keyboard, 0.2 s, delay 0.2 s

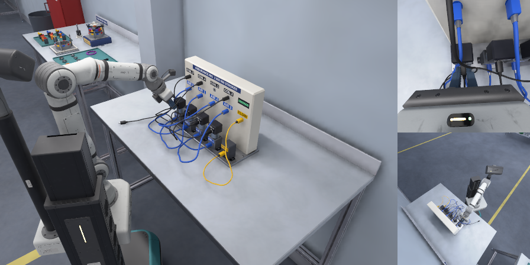R -121 699 1187, 39 87 30, 61 0 -79, 13. Base. Camera 811, 0 58 81, 100 0 0

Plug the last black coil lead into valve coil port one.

> z15
